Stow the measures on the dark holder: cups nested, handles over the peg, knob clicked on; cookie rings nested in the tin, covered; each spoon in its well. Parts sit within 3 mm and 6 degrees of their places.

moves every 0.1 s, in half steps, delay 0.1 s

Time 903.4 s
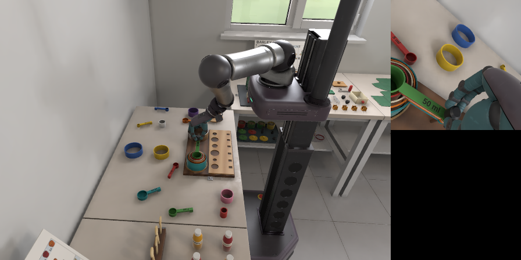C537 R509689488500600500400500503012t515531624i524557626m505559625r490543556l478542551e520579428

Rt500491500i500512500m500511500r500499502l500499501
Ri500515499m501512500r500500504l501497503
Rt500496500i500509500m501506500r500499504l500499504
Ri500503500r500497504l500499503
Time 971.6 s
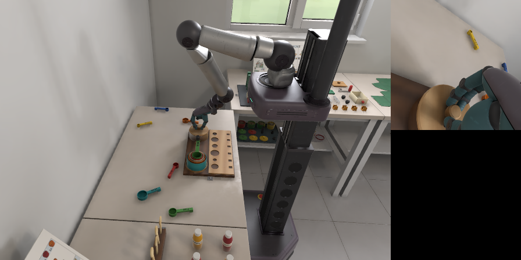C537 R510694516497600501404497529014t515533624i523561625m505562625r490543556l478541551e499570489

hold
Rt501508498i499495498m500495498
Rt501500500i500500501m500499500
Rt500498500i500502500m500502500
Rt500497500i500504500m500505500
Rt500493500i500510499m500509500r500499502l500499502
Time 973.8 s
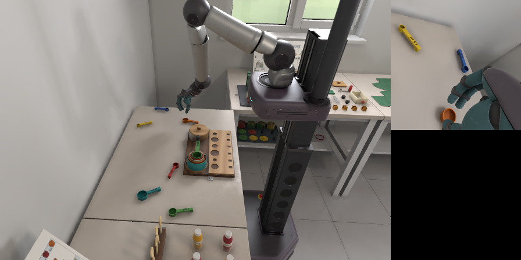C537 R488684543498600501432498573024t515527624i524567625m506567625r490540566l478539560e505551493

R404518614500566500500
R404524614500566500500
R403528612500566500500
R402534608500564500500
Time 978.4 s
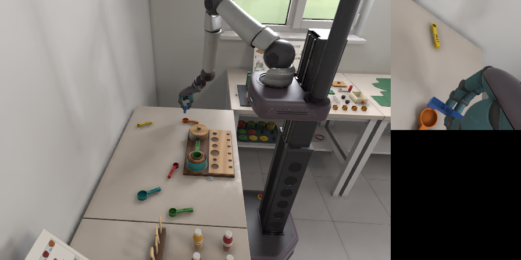C537 R494688555500600502401500515008t515535624i523558626m506557625r490543556l478542551e525550538

R605492428497398499500
R608494429497400499500
R609496431498400496500
R611498430498400496500
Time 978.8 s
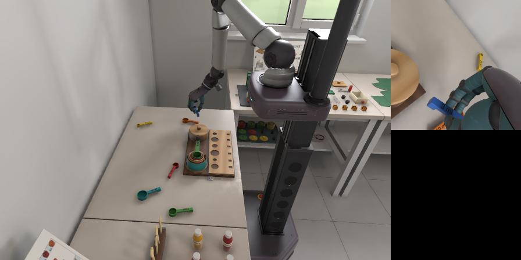C537 R508686544499600501407499463008t515535624i523558626m506557625r490543556l478542551e532548544

R609498431498400496500
R609500431498398496500t500510497
R607502432500398496500
R605514433501400497500
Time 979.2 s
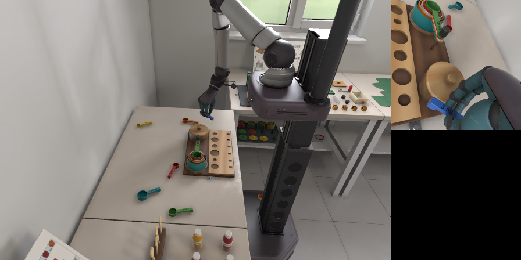C537 R524686532499600500439499421008t515535624i523558626m506557625r490543556l478542551e531548543

R603530434501402497500
R590556447501418497500
R566578463501438497500e462580505
R543586479501462497500e472586516
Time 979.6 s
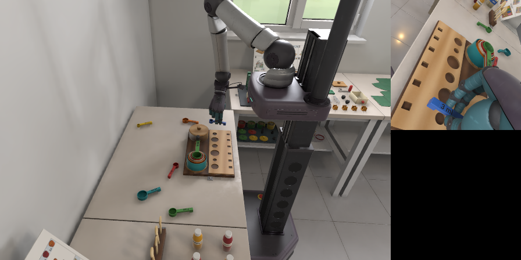C537 R538690522499600500483500402008t515535624i523558626m506557626r490543556l478542551e525552539

R522576491e483576520
R512554497e488554512
Re495530509
hold
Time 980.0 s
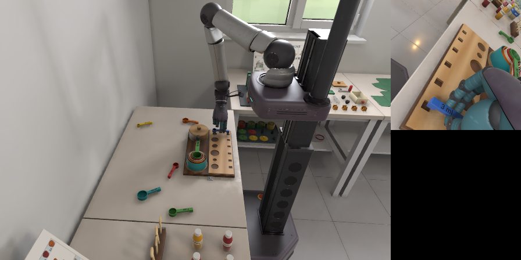C537 R541701520500600500495500400008t515535624i523558626m506557626r490543556l478542551e521563541

hold
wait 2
R504502498500498500500
R504504498500496500500
R504506498
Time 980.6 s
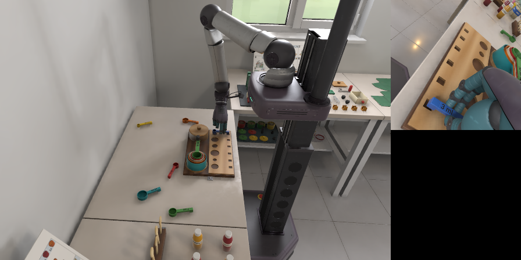C537 R541702520500600500495500400008t515535624i523558626m506557626r490543556l478542551e521565542

R502506499
R502506499
R502508499t500508498i500496499m500496498
Rt500503499i500499499m500499499
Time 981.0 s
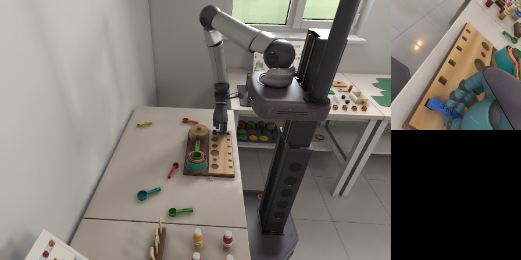C537 R542703520500600500496500400008t515535624i523558626m506557626r490543556l478542551e521566542

Rt500499500i500501500m500501500
Rt500497500i499503500m500503500
Rt500495500i500505500m500505500
Rt500492500i500509500m500509500r500498504l500498504
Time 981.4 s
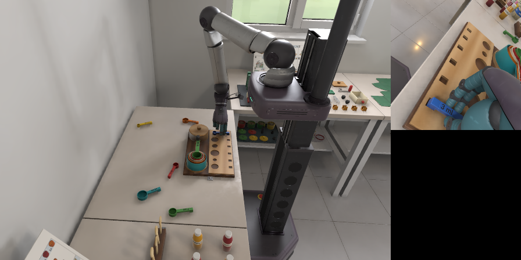C537 R542704520500600500496500400011t515533624i523559626m506559626r490543556l478542551e520567542

Rt500495500i500507500m500507500r500499503l500499503
Ri500504500m500504500r500498507l501498506
Rr500500504l500500503
Rr500500504l500500503
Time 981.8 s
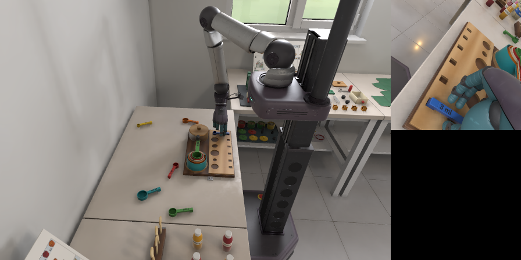C537 R542704520500600500496500400026t515527624i523567626m506567626r490542560l478540555e520567542

Rr500500502l500500502
Rr500500502
hold
Rr500499501l501500501
Rr500499501
Rr500499501
Rl500499501
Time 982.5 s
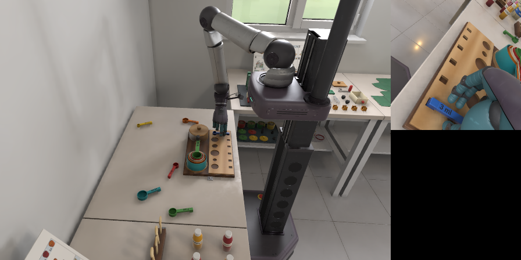C537 R542704520500600500496500400026t515526624i523567625m506567626r490540566l479540559e520567542

R502496499t500498500i500502500m500502500
R502482499
R498462501
R487438511500502500500
R471420523500506500500t500502500i500499500m500499500
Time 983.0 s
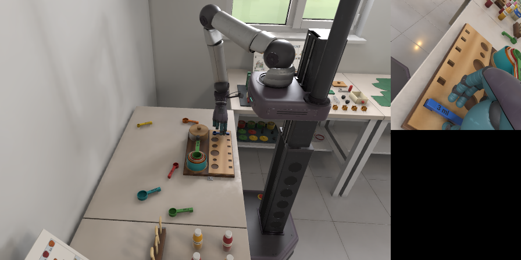C537 R541701521500600500496500400030t515525624i523569625m506569626r490540566l479539560e520565541

R446418544500510500500t501506499i500497499m500497499r500500499l500501499
R423428560500512500500t500501500i500499500m500499500r500500501e503438465
R404450576500516500500i500499500m500499500
R393470586500518500500r500500501
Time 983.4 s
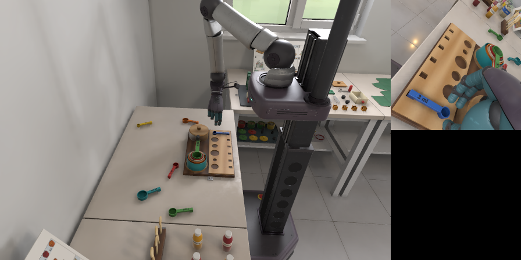C537 R533690527500600500492500400025t515528624i523567625m506567625r490540566l478539559e521554536

R388488590500518500500l500499501
R387502591500518500500
R389522588500518500500
R397540582501516502500
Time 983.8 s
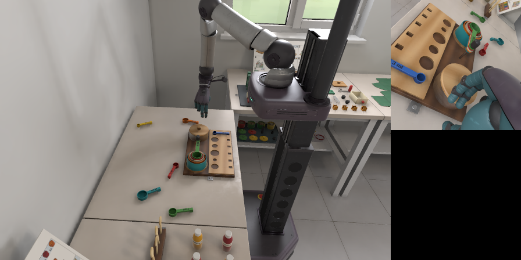C537 R516688541500600500482500402026t515526624i523567625m506567625r490540566l478539560e519555534

R414558569501514502500
R434568552501512502500
R457568535
R476558519e501560520
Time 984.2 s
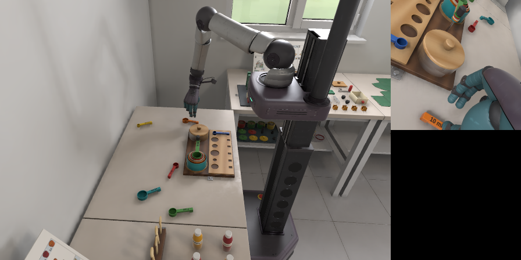C537 R503696551501600500475500403026t515526624i523567625m506567625r490540566l478539560e517567537

R490538507
hold
R500506500
hold
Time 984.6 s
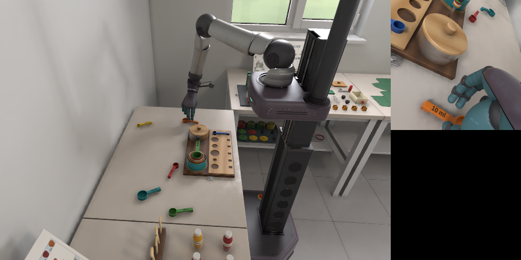C537 R500702553500600500474500404026t515526624i523567625m506567625r490540566l478539560e517574539

hold
hold
hold
hold
R503498496
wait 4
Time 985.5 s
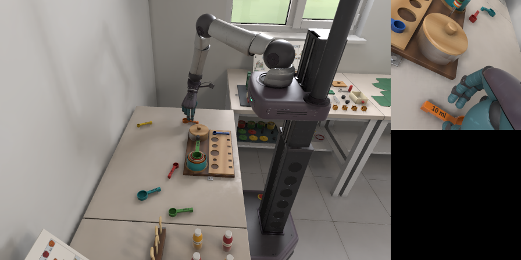C537 R501702553500600500474500404026t515526624i523567625m506567625r490540566l478539560e517574540

R502508499
R502518499t500505500i500496500m500496500
R502528499t500504499i500499499m500498499r500500499l501501499
R502532499t500504500i500496500m500496500l501500500
R500528500t500503500i500499500m500498500l500500499
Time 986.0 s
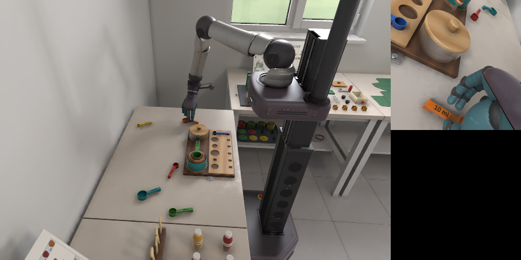C537 R501705553500600500474500403020t515530624i523565625m506564625r490540566l479539559e517576540

R500520500t500501501i500498501l500500501
Rt500503500i500499500m500498500l500501500
R502504499t500499500m501500500l501500500
Rt500499500
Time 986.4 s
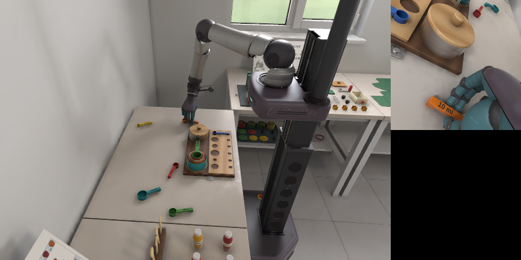C537 R500708553500600500474500403016t515532624i523563626m506562625r490540566l479539560e517580540

Rt500504500i500495500m500495500r500500501
Ri500496500
Rt500505500i500495500
Rt500502499i500500499m500499499
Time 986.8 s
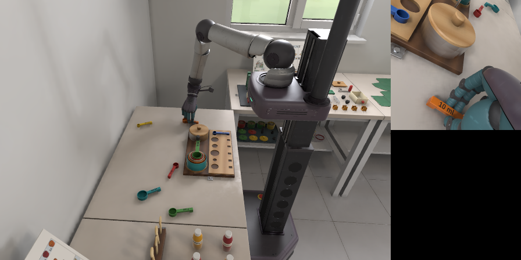C537 R500709553500600500474500404010t515534625i523559625m506559626r490540566l479539559e517580540

Rt501506498i500498499m500498499r500500498l500500499
Rt501510496i499496498m500496497r500500497l500500497
R502496499t501511497i499495499m500495498
R503478496r500500497l501500497
R505456493m499495498r500500497l501501497
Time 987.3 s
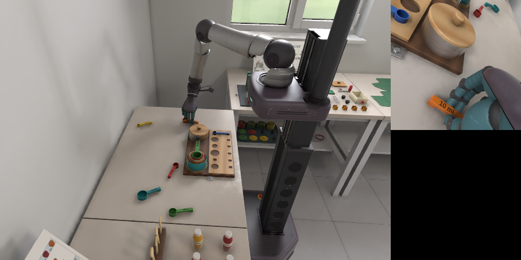C537 R500709553500600500474500404008t515536624i523559625m507558625r490540564l479539557e517580540

R514428484498498501500i499495498r500500497
R528406471498496501500r500500497l500500498
R546396448500492500500r500500497l500500498e510386471
R563396429500490500500e513380463
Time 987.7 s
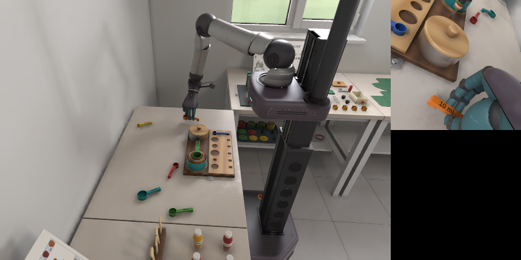C537 R502700551500600500474500403008t515536624i523559625m506558625r491540560l479540554e517572539

R580412409500488500500e516388461
R594432396499486498500t500509497r499501498l500501499e517404463
R601456388499484498500e515426468
R606476384499484498500
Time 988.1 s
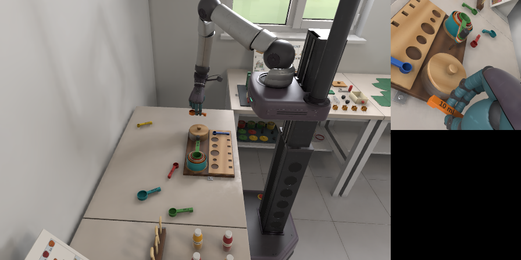C537 R512686540499600500480500402008t515536624i523559625m506558625r490540558l479540552e519554533

R609488382499484498500r500502499l500501499
R609498382500484500500
R603522387500484500500
R593548399500486500500
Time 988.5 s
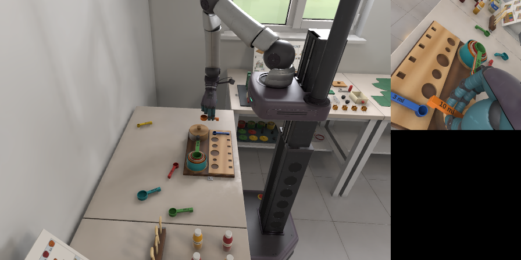C537 R528684522500600500488500401008t515536624i523559625m506558625r490542556l478541551e521547530

R570576425499490498500
R546590453499492498500
R523586475e489590541
R510570488
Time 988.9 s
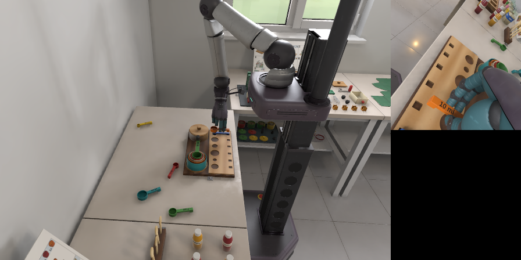C537 R539691510500600500494500400008t515536624i523559625m506558625r490542556l478542551e520555535

R506546495
hold
hold
hold
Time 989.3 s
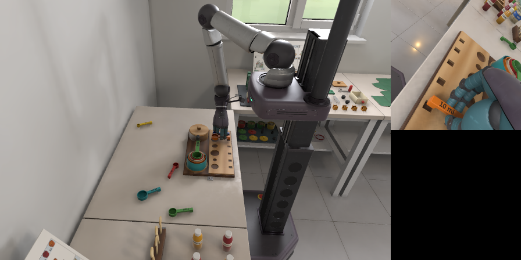C537 R541702508500600500496500400008t515536624i523559625m506558625r490542556l478542551e519565539

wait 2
R501502502
R499504503
R499506503
R501506502
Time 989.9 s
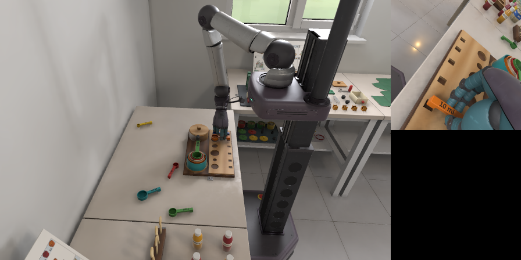C537 R541703508500600500495500400008t515536624i523559625m506558625r490542556l478542551e519566539

R502506499
R502506499t500507498i500496499m500496499
R502506499t500502500i500499500m500499500
Rt500499500i500501500m500501500
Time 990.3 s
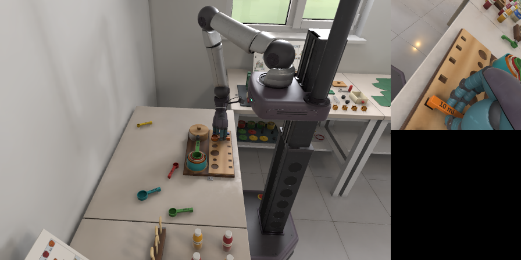C537 R541704508500600500495500400008t515536624i523559625m506558625r490542556l478542551e519567539

Rt500497500i500503500m500503500
Rt500495500i500505500m500505500
Rt500492500i500507500m500507500r500500503l500500503
Rt500494500i500505500r500499504l500499503
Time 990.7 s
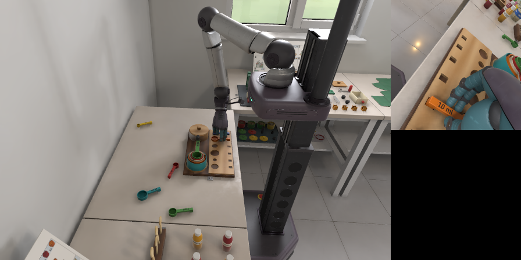C537 R541704508500600500495500400014t515532624i523562625m506562625r490542556l478542551e518567540

Rr500498507l501498506
Rr500499505
Rr500499504l500500503
Rr500500502l500500502
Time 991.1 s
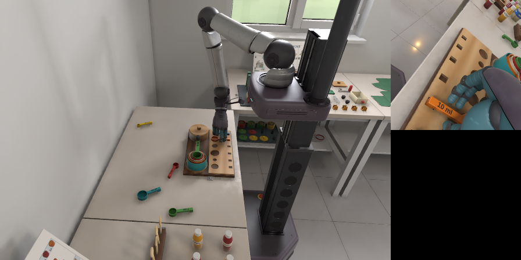C537 R541704508500600500495500400025t514527624i523567625m506567625r490540563l479540557e518567540

Rr500500502
hold
Rl500499501
hold
R502496499t501498500i500502500m500502500
R502480499
R498458501500504500500t501500500i501500500m501500500
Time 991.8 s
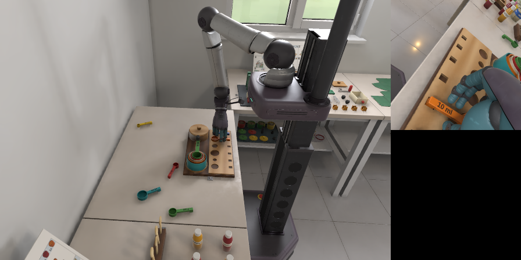C537 R541704508500600500495500400026t515526624i523567625m506567625r490540566l478539559e518567540

R483432506500514500500t500501500i500499500m500499500
R462412514500528500500
R431408523500550500500
R404416531500568500500
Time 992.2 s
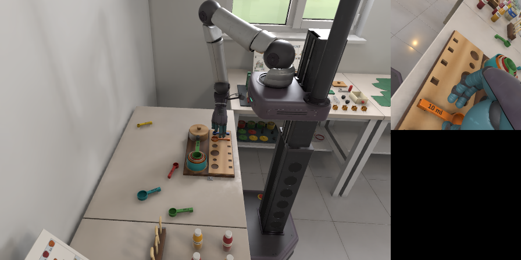C537 R539696509500600500490500401027t515526624i524567625m506568625r490540566l478539559e520559537

R385438539498584501500e539430499
R373460545499594503500
R367480547499598503500
R365492548501600502500
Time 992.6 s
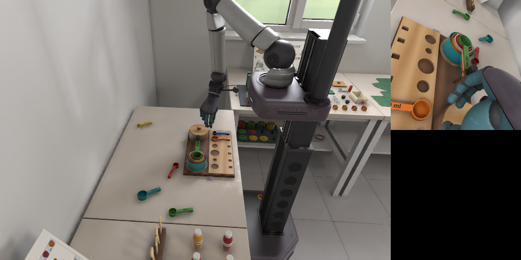C537 R523685514500600500453500412026t515526624i523567625m506568625r490540566l478539559e525547535

R363500547500600500500
R363502547500600500500
R365506546501600502500
R365508546501600502500
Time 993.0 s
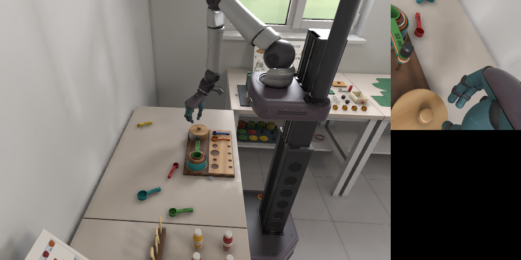C537 R502685522501600500415500447026t515526624i523567625m506568625r490540566l478539559e526545536

R365512546501600502500
R365514546500600500500
R365516546500600500500
R365520546502600499500
